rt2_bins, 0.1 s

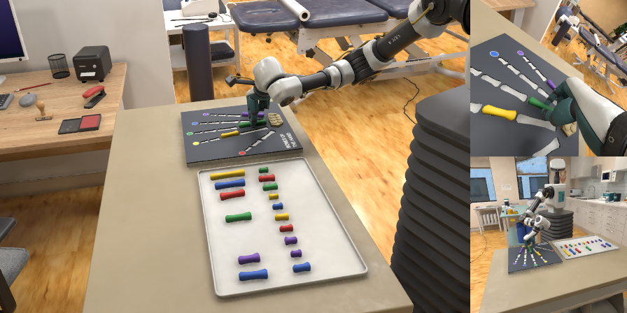R 344 -563 833, 9 -3 -100, -36 -93 0, 1, tips 16 35 124, 16 58 125, 7 45 63, -10 43 56, -22 41 50. Base. Camera 957 502 1458, -39 -76 -52, -87 48 -6

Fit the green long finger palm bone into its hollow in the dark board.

0 128 128 128 128 128 128 247 128 126 128 128 130 128 128 128 128 128 128 128 128 128 128 128 128 128
